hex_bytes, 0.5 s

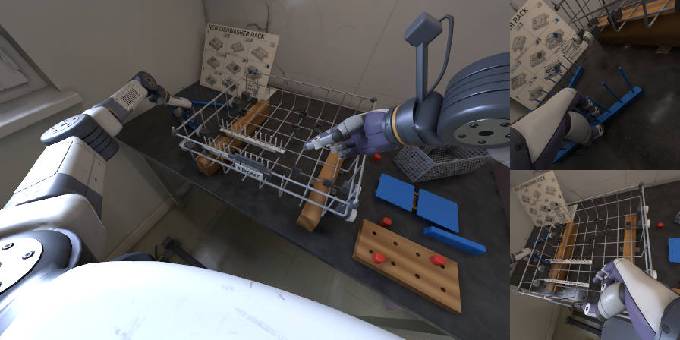R 121 253 270, -82 57 9, 43 50 75, 27, tips 16 18 125, 15 76 126, 7 43 74, -10 40 66, -21 39 60. L -302 496 666, 0 100 0, -77 0 -63, 9, tips 15 -32 125, 21 -56 126, 4 -55 125, -13 -53 122, -28 -53 109. Base. Camera 512, 0 79 62, 100 0 0

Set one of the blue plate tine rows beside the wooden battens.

800800800800800800B77800800800800800800800800800800800800800800800804800790800800800FFF800800800800800800800800800800800800800800800800800800
